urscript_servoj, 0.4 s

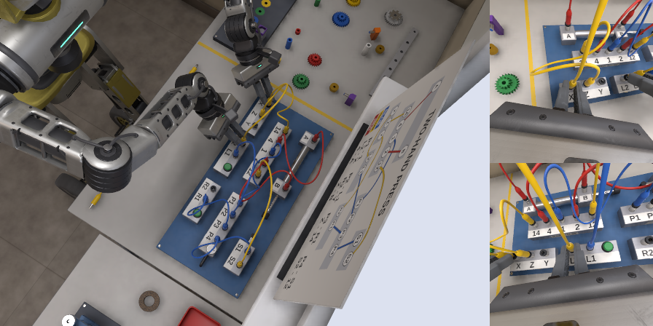R joints 92 -2 -111 91 49 -72 103, 491 84 76, 65 5 -76, 7 -100 -1, 11. L joints 90 64 -111 118 47 -42 53, 493 224 75, 61 -22 -76, -36 -93 -1, 11. Torso joints 339. Base. Camera 649 -335 1163, -10 32 -94, 86 50 8
servoj([1.6134, -0.0290, -1.9433, 1.5938, 0.8594, -1.2637, 1.8018]) # right
rq_move(231) # right
servoj([1.5792, 1.1234, -1.9391, 2.0550, 0.8220, -0.7314, 0.9240]) # left
rq_move(230) # left
set_torso([0.339])
set_base([0.000, 0.000, 0.0000])

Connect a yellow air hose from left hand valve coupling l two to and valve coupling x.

servoj([1.5881, -0.0333, -1.9497, 1.5626, 0.8769, -1.2468, 1.7744]) # right
rq_move(255) # right
servoj([1.5425, 1.0812, -1.9617, 1.9928, 0.8597, -0.7302, 0.9033]) # left
rq_move(255) # left
set_torso([0.338])
